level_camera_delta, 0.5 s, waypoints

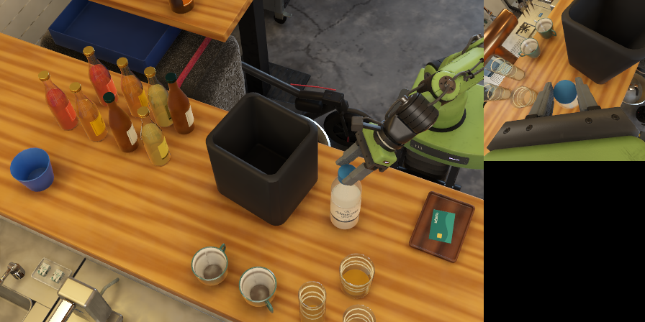R 113 1297 797, -65 75 -13, -19 1 98, 42. Camera 1526, -8 84 54, 100 10 0

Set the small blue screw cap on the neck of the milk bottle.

R499502499501500500545
